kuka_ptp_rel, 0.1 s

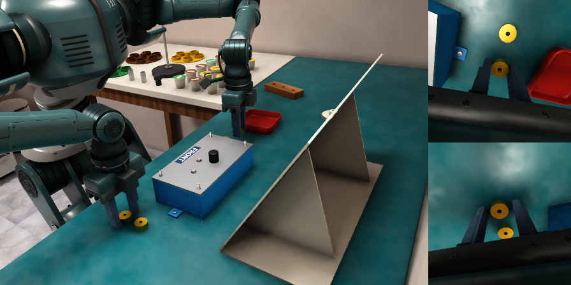R joints 87 53 -112 130 -107 73 -100, 318 -186 16, -1 1 -100, 1 100 1, 40. L joints 87 51 -102 120 -99 78 -101, 379 189 49, 0 0 -100, -16 99 0, 25. Torso joints 412. Base. Camera 806 -548 487, -50 72 -49, 84 54 -7

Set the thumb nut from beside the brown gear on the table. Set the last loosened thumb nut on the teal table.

L: PTP_REL {A1 -1.09, A2 -0.24, A3 -0.68, A4 -0.62, A5 -1.41, A6 -1.05, A7 -1.66}
L: GRIP(19.4)
